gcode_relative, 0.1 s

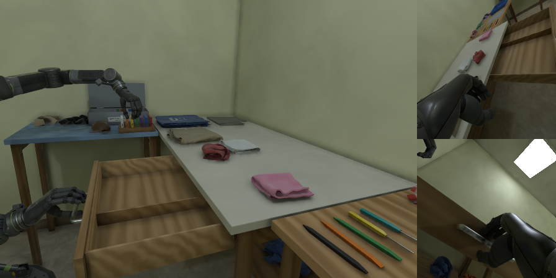R 400 -172 727, 94 -2 -34, 34 -1 94, 40, tips 15 19 124, 21 74 125, 4 74 126, -13 75 122, -27 76 109. L 601 267 928, 5 -7 -100, -63 77 -9, 25, tips 15 -27 124, 21 -67 125, 4 -67 125, -12 -67 122, -28 -69 109. Base. Camera 498 -939 1139, 39 88 -26, 92 -39 4

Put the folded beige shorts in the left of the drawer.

T1 G91 G1 X-0.9 Y0.2 Z0.2 A0.0 B0.0 C0.0 S39.8
T2 G91 G1 X0.0 Y0.0 Z0.0 A0.0 B0.0 C0.0 S25.4
